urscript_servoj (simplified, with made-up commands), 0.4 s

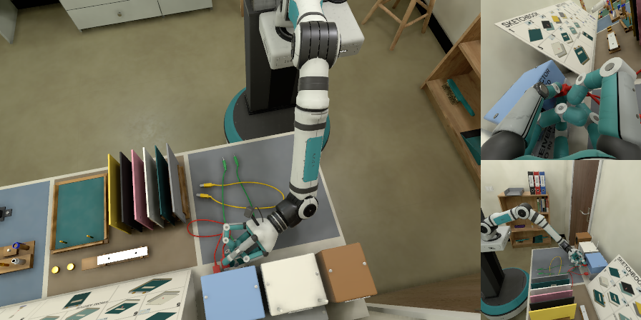R joints 13 61 78 -118 62 -38, 771 -371 94, 42 -90 -9, -8 6 -99, 7, tips 0 -10 148, 26 -8 108, 6 10 147, -6 10 147, 20 6 93. Torso joints 554. Base. Camera 859 -324 927, -40 4 -91, 19 98 -4
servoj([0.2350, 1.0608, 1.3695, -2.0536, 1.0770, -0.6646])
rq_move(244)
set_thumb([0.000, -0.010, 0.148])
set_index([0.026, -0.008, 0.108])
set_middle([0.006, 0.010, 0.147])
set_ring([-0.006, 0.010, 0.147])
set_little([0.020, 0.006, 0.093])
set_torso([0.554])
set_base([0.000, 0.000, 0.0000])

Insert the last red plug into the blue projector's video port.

servoj([0.2343, 1.0673, 1.3535, -2.0494, 1.0738, -0.6735])
rq_move(255)
set_thumb([0.000, 0.009, 0.137])
set_index([0.026, -0.008, 0.109])
set_middle([-0.002, -0.003, 0.139])
set_ring([0.002, -0.002, 0.139])
set_base([0.000, 0.000, 0.0005])
